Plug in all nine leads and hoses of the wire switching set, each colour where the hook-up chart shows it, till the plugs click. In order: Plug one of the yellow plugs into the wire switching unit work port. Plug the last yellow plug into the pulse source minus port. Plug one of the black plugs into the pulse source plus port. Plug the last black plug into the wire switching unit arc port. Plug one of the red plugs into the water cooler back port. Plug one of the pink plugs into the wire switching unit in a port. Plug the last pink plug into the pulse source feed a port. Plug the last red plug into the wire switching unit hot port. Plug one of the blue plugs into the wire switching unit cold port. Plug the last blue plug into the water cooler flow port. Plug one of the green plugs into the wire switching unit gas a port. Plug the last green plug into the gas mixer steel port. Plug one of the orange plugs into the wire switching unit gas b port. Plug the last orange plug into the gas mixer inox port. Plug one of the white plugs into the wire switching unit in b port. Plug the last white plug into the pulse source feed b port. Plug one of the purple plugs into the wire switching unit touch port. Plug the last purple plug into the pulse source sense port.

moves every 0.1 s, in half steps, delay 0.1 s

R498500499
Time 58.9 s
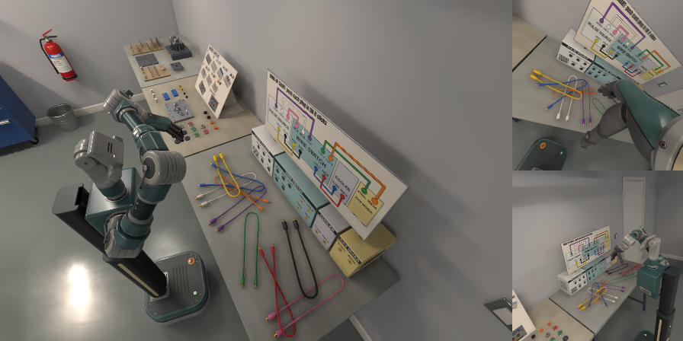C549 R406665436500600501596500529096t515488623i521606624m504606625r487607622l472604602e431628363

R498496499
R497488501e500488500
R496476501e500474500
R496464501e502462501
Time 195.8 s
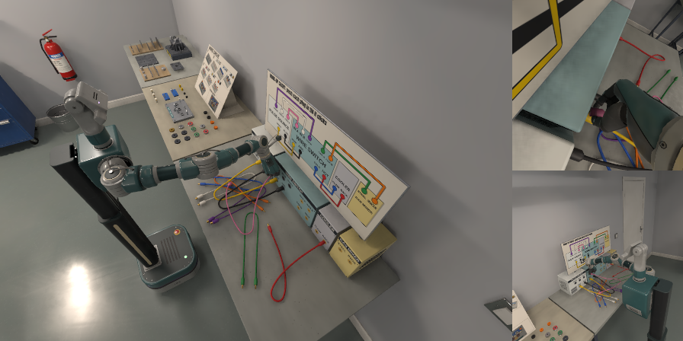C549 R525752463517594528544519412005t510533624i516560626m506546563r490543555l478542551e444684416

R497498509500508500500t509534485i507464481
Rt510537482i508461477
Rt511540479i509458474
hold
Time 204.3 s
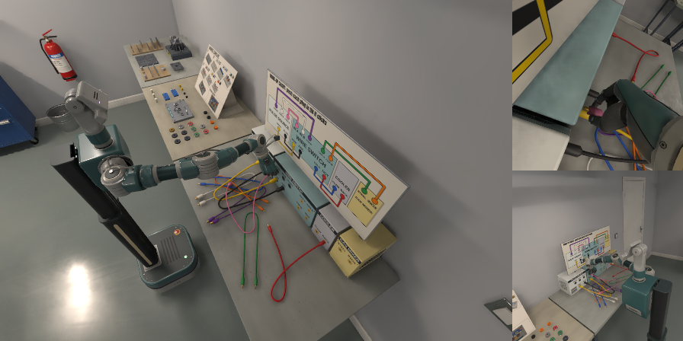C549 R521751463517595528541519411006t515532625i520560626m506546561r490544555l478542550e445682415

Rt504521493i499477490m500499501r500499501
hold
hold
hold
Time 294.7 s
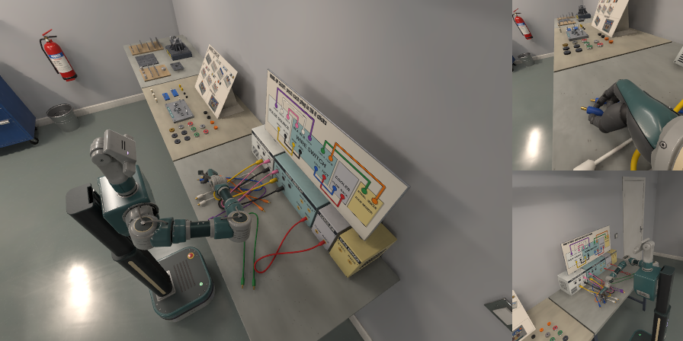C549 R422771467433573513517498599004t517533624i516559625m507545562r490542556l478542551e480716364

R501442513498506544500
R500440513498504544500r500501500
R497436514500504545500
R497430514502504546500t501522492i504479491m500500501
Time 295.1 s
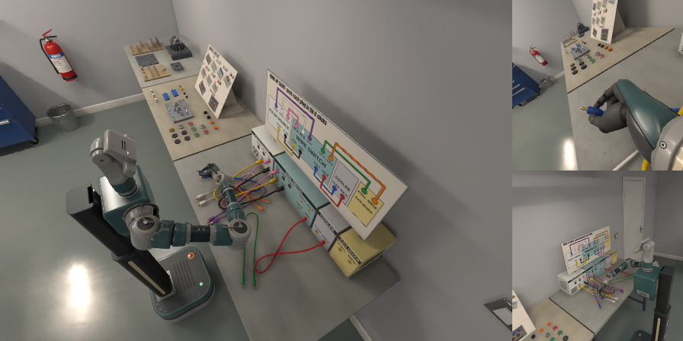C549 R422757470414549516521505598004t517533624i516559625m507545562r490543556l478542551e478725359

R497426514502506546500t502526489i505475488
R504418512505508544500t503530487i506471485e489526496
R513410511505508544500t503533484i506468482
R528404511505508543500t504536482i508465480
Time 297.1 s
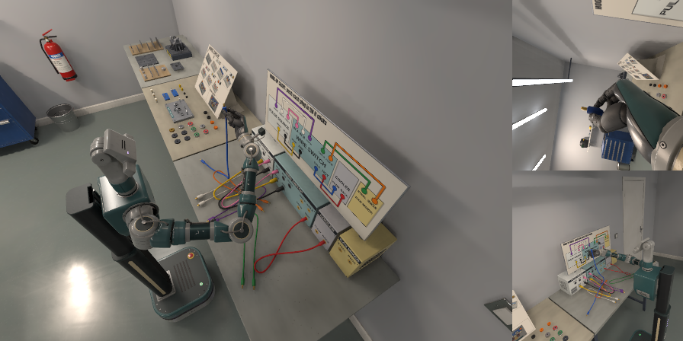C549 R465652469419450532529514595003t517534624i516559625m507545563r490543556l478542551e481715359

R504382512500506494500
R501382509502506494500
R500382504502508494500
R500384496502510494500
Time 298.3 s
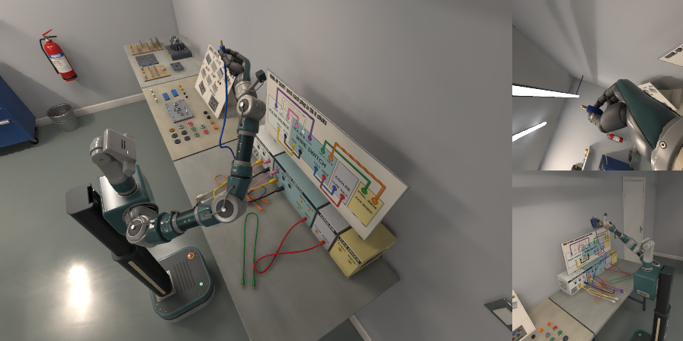C549 R471585451423457547551502586002t520535623i516559625m507545563r490543556l478542551e475667356

R526450401505520493500e487478427
R530460398504520495500t501536481i508463478
R533466395504520495500
R536474394501522496500
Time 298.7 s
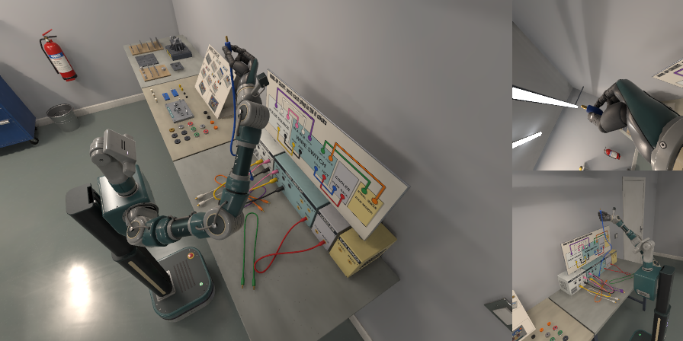C549 R478575430429458556563497578002t520535623i516559625m507545563r490543556l478542551e472662340

R539482395501522498500
R539486395501522498500
R541490396500522500500e480504435
R543494397499522502500
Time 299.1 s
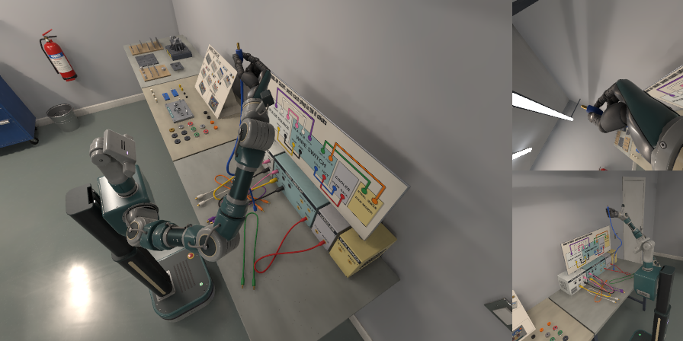C549 R488572407439458567575496566002t520535623i516559625m507545563r490543556l478542551e469662325

R543496397499522502500
R547500398499522504500
R549504399498522506500
R549508399498522506500
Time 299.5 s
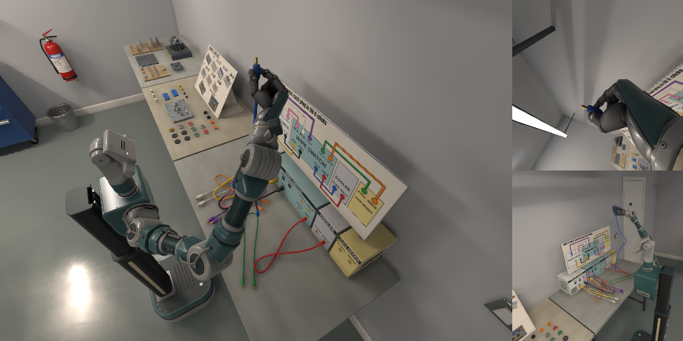C549 R499572385452457576585499553002t520535623i516559625m507545563r490543556l478542551e465664313

R548512401498522506500t500536481i508463477
R548514401497520507500e480504467
R547518402496518509500e481502471
R547524402496518509500e486504475
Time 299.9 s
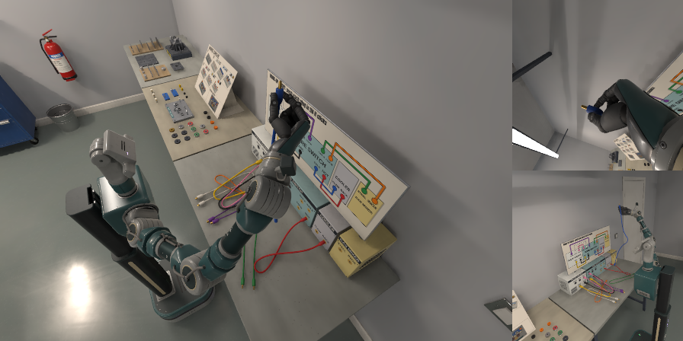C549 R511575363466456583592504539002t520535623i516559625m507545563r490543556l478542551e461665306

R548530407496518509500
R549538409496516509500
R548546413496514509500
R544556418496514509500
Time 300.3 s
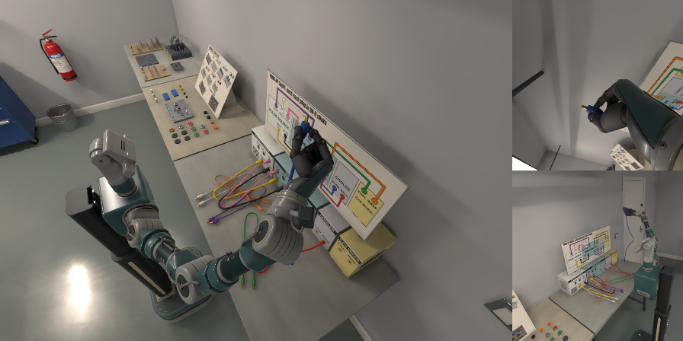C549 R523582343480456588595512528002t520535623i516559625m507545563r490543556l478542551e458667301

R541568426496512509500
R537582437496510511500t499536482i508462477
R531590452496510511500
R516564474
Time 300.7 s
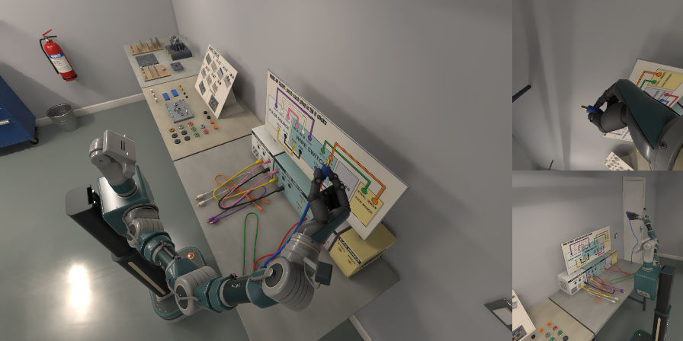C549 R533598328491457590596520519002t519535623i516559625m507545563r490543556l478542551e457673296

R501526492
R493500506498500499500
hold
R495498502
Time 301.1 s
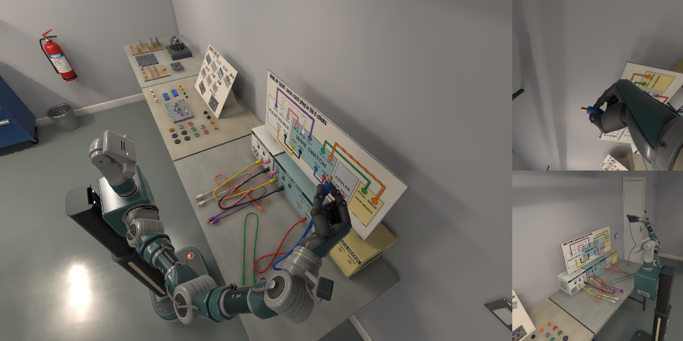C549 R534604326493458591596522517003t516534624i516559625m507545563r490543556l478542551e456679292

R497518497499500502500t504536481
R500560494498502506500
R500598496496504509500
R491612507496504509500
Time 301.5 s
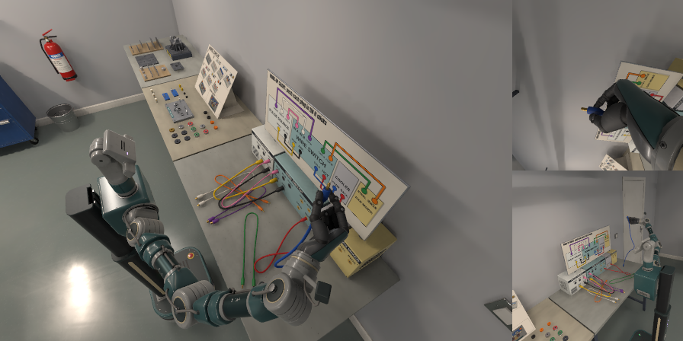C549 R535613325495459591596524516003t516534624i516559625m507545563r490543556l478542551e454682289

R480610520495504509500
R468606533495502509500
R459600542495500509500
R452596548495498509500
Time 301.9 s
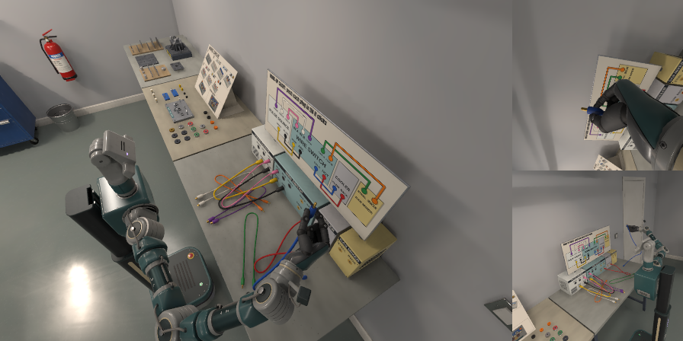C549 R531636330500461592594531513003t516534624i516559625m507545563r490543556l478542551e443696278

R447590551493498508500
R441584555493496508500
R436578557492496505500
R434576561492494505500t505536481
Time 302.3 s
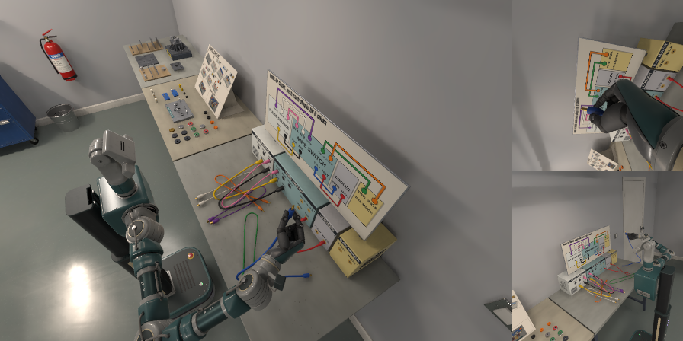C549 R520656341501465594592538513003t516534624i516559625m507545563r490543556l478542551e429703271

R434572563490494505500e461534490
R433570565489492502500e467534492
R433566565487492500500e467520492
R433570565485492501500e467510492
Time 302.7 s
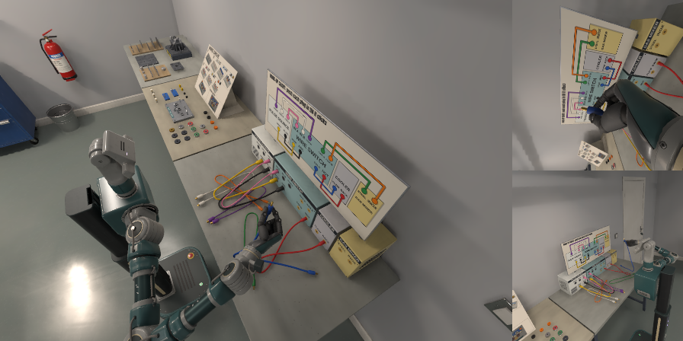C549 R506671354498471596590541514003t517534624i516559625m507545563r490543556l478542551e420708268

R435570565484490498500e476504495
R439572565484490498500
R446576565482492497500
R452582565478492496500
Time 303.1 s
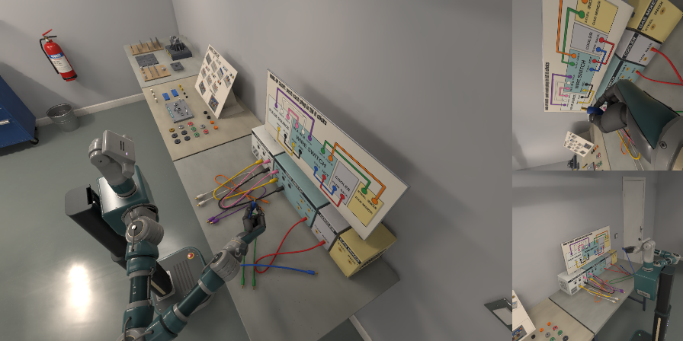C549 R493687368491482598590542515003t517534624i516559625m507545563r490543556l478542551e414708267

R461586564474492496500
R473590560469492497500
R487592557465492496500
R503596555461490496500t504539480
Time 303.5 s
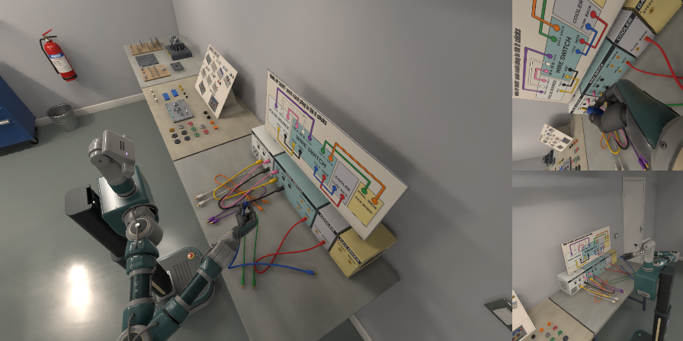C549 R486707380485502599590542512003t517534624i516559625m507545563r490543556l478542551e417703267

R519594552456490496500
R536592548454492498500
R546588543456496498500
R555584540458498499500
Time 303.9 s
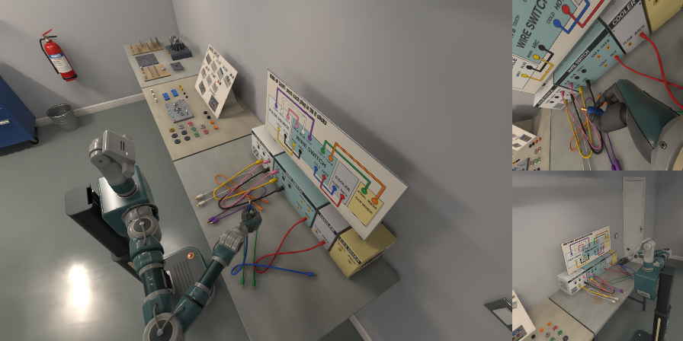C549 R491728390479533592590543505002t517534624i516559625m507545563r490543556l478542551e434700273

R562580538462504499500
R570578537469512497500e580512560
R571574533476522495500
R572566531481532493500
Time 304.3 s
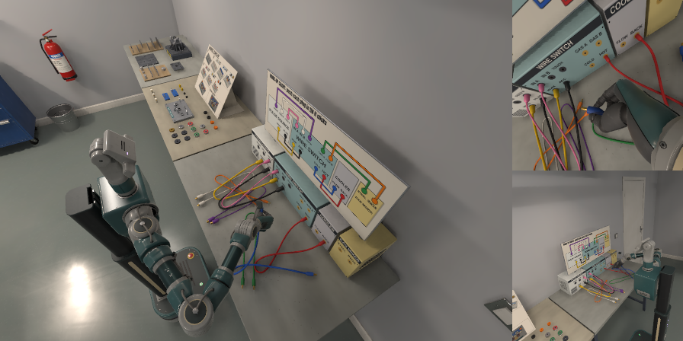C549 R506746398483555582590542491002t517535624i516559625m507545563r490543556l478542551e453703285

R570564529484540492500
R569556528484544492500
R565548526483544494500
R559540524482544497500
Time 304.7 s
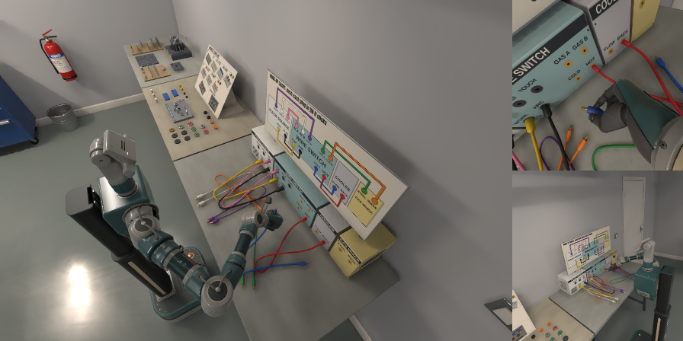C549 R522760404508565576585535461002t517534624i516559625m507545563r490543556l478542551e465708299

R551532523483544500500
R543526522484542503500
R538520523482542504500
R541514526480540503500
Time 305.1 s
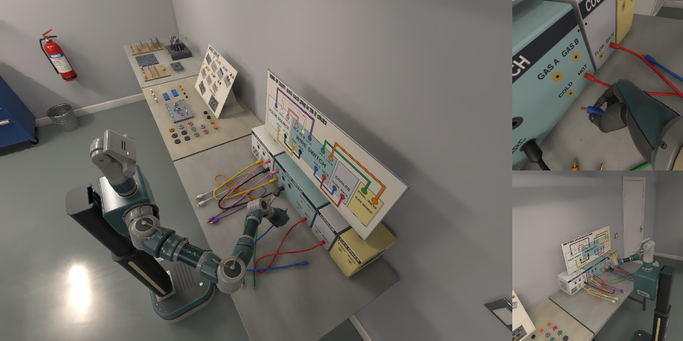C549 R534767408528573562569529434002t517534624i516559625m507545563r490543556l478542551e475712317

R541512528478536502500
R535510526480530501500
R525506520485522501500
R512502509491512501500
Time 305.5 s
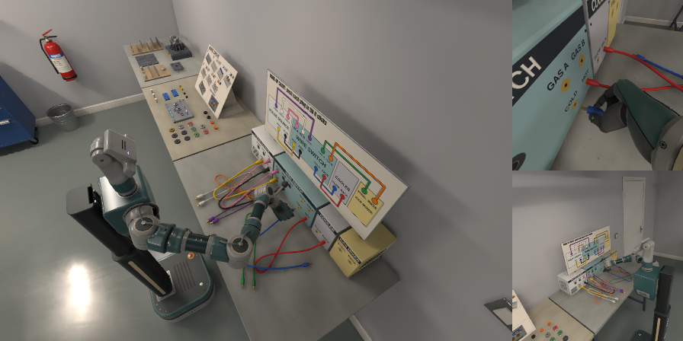C549 R544770413540581542550519416002t517534624i516559625m507545563r490543556l478542551e480714337

Rt503534484i507466482m500500499
R498498499500502500500t501527489i505472488r499501499l500501499
Rt500519493i503480492m500501498
Rm499500500r500500499
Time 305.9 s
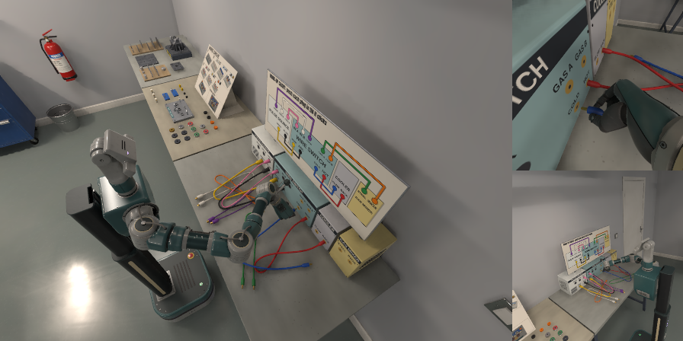C549 R545771413541582539547518413003t516534624i516559626m507545562r490544555l478542550e481714342

Rl500500501
hold
hold
hold
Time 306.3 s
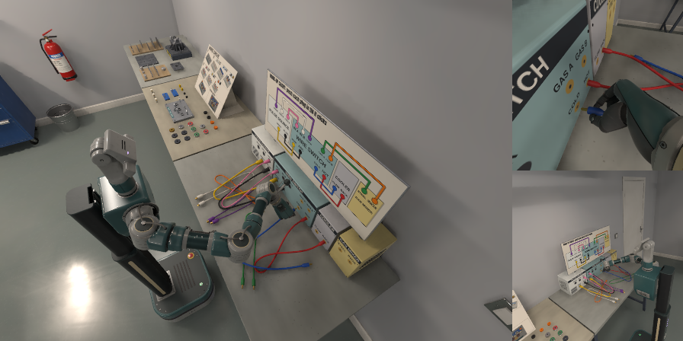C549 R545771413541582539547518413003t516534624i515559626m506545562r490543555l478543551e481714342

hold
hold
hold
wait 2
Rt503519493r500500501l501499500
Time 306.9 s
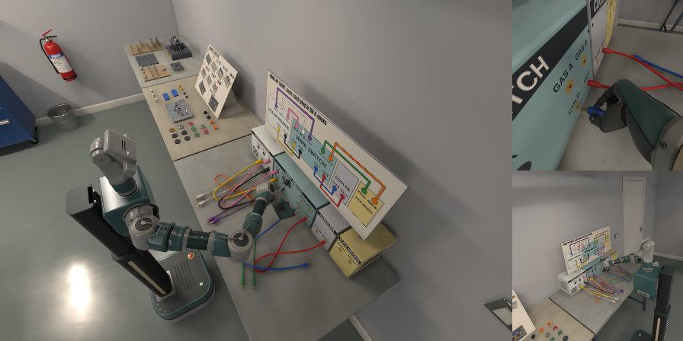C549 R545771413541582539547518413003t515534624i515559626m506545562r490543555l477543551e481714342

hold
R497500501501504498500
R499502504501508496500
R500504506502512494500
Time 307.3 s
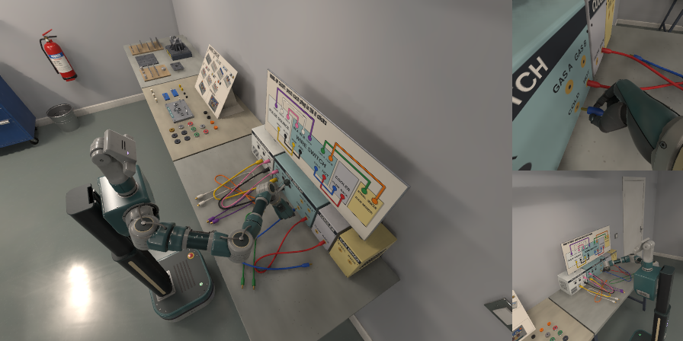C549 R545771413542582539545518413003t516534624i515559626m506545562r490543556l478542551e481714343

R499504508502512494500
R500502506501510496500
hold
R497498501501502498500
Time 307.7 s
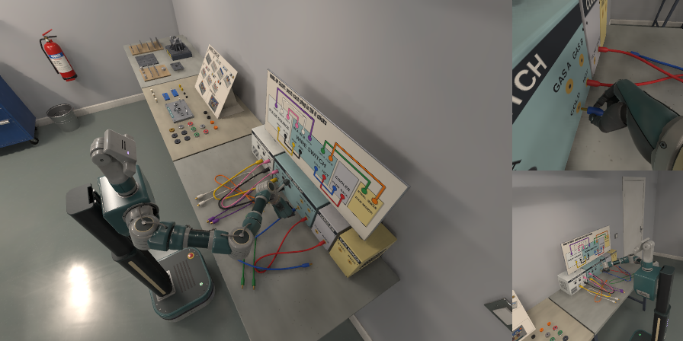C549 R546772414548580536539518410003t516534624i516559626m506545562r490543556l478542551e481716346

hold
hold
hold
hold
hold
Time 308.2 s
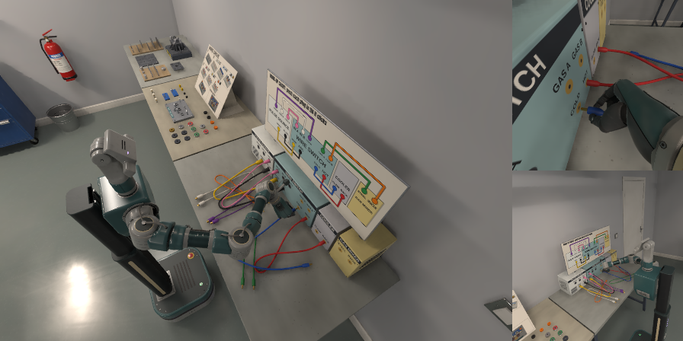C549 R546772414548580536539518410003t516534624i516559626m506545562r490543556l478542551e481716346

hold
hold
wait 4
R500496500
R504494501
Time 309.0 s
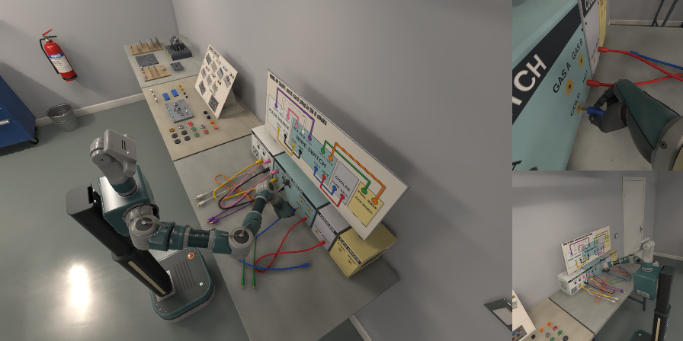C549 R546772414548580536539518410003t516534624i516559626m506545562r490543556l478542551e481716346

R505494504
R506498507
R506498507500504500500
R505498508500508500500
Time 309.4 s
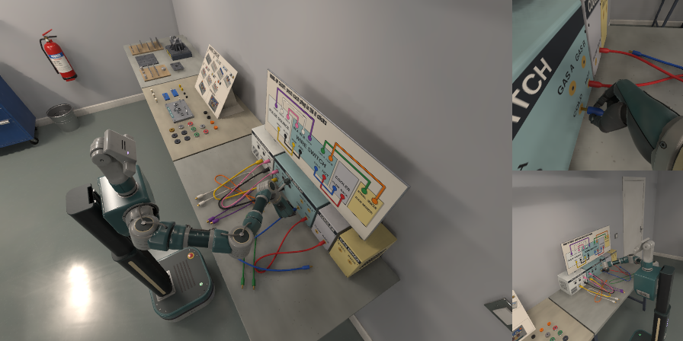C549 R547771415548580536539518410003t516534624i516559626m506545562r490543556l478542551e481716347

R505496508500508500500
R502498505500506500500t504522492i505477490
R500498504t504526490i505473488
Rt505530487i506469485
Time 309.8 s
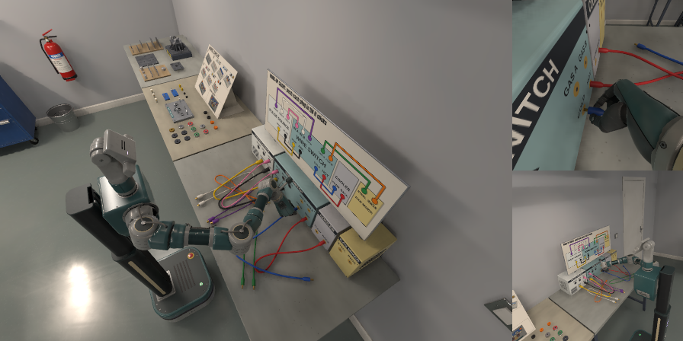C549 R548771416550580534534518408003t515534624i515559626m506545562r490543556l478542551e481716351

Rt506533484i507466482
Rt507537481i508462478
Rt507539479i508461476
R502496505500502500500
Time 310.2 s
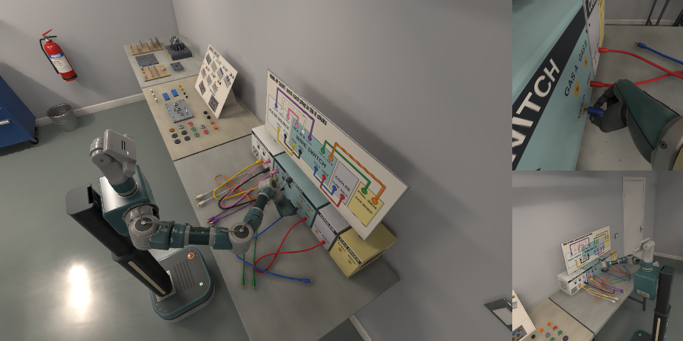C549 R548771416550580534534518408002t516535624i516559626m506545562r490543556l478542551e481716351

R505496508500506500500t507538480i509460476
R507498509501510498500
R509498510501510498500
R511498511500508500500
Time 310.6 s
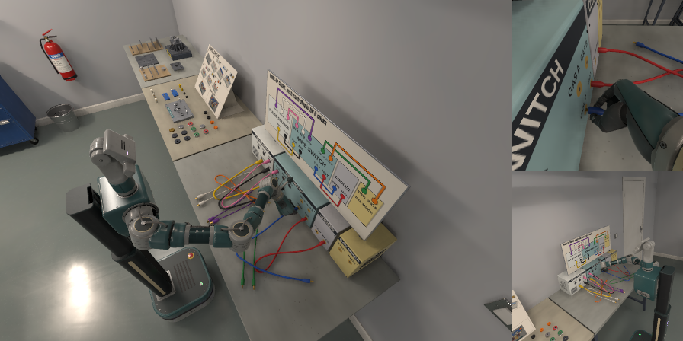C549 R549771417551580532530518406002t515535624i516560626m506545562r490543556l478542551e481716354

R513496511500506500500
R514496514501506498500
hold
Rt511536481
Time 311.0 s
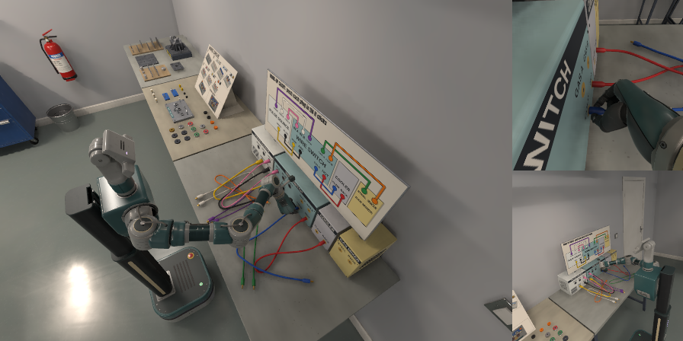C549 R551771418552580528525517405001t513537623i515561626m506545562r490543556l478542551e480716358

hold
hold
R501498503t507520492i505474490
R496498499t500502499i500497499
R496498500t500499500i500501500
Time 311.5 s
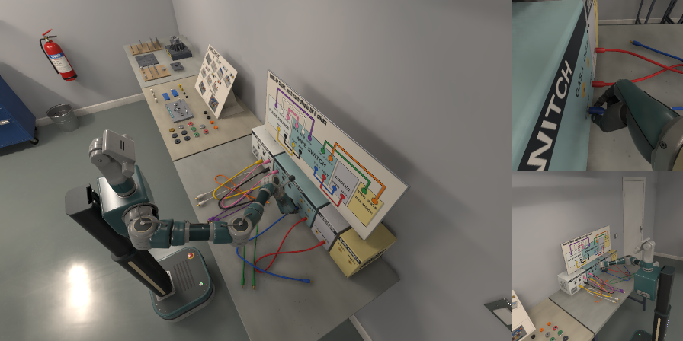C549 R551771418553580528525517405002t513537623i515562626m506545562r490543556l478542551e480716358

Rt500499500i500501500
R496498500t500499500i500501500
R494496498t500498500i500501500
R488482493t501491500i500506499m500500502r500499502l500499501
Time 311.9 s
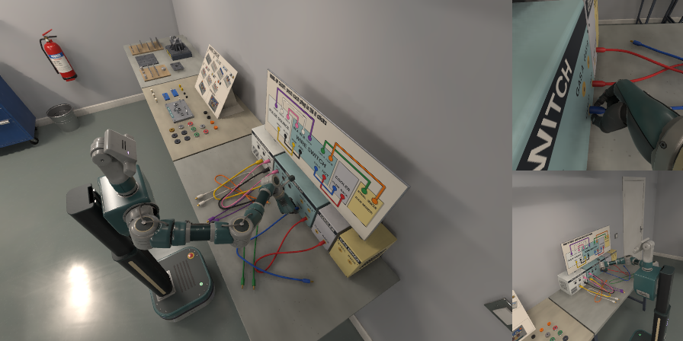C549 R551771418553580529525518405005t512535623i515565626m506545562r490543556l478542551e481716358

R480466484t502496501i500502499r500500503
R475450463500502500500t502492501i500505499m500499506r500498505l501498505
R471442440497504501500t502494501i500502500m500497506r500499503l501499504
R476446416494508500500m500499507r500497504
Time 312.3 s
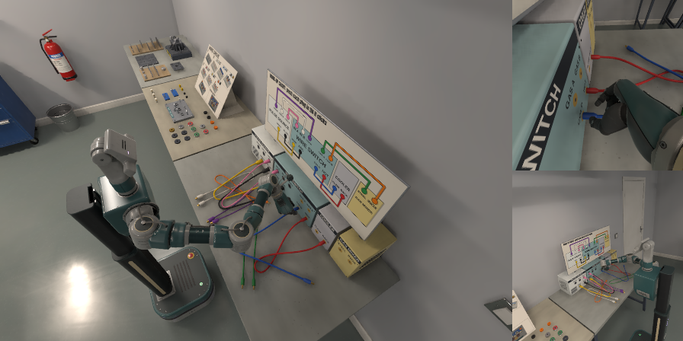C549 R547764412553580528524517405014t514527624i515570625m506544566r490542560l478540554e481713351

R482460399492512499500m500501504r500498504l500500502
R493474388491514501500m500501504
R500482385493514502500r500500502l500500502
R505488384493514502500r500500502
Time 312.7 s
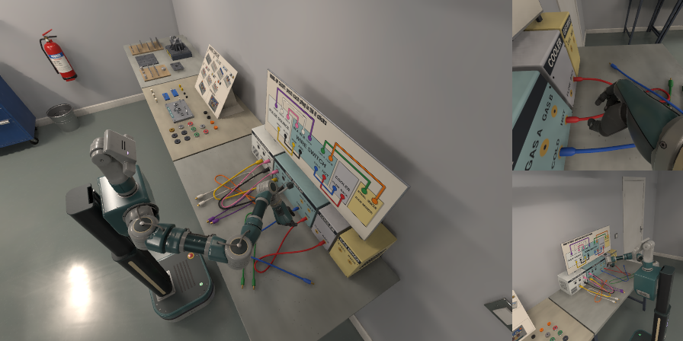C549 R544756390555581519516512402018t515524624i515571626m506544572r490540564l478539557e480709334

R509490386491514501500m500500501l500500502
R513494385491514501500m500500501r500501501
R517498387491516501500
R519502387493516502500l501500501e478490449
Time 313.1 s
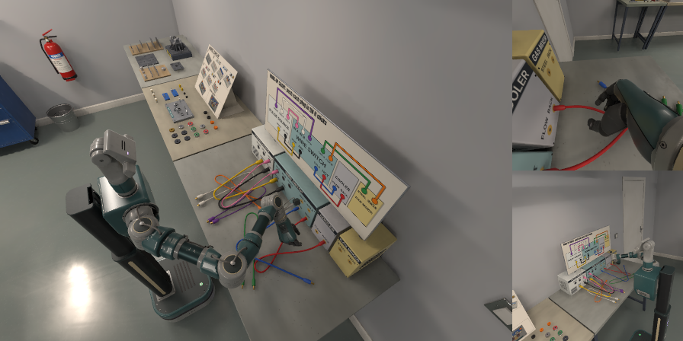C549 R547755365556582509506507400018t515524624i515571626m506543574r490540566l478539559e476707319

R519506387491516501500
R519514387491516501500
R518530396490518503500
R515548420490518503500
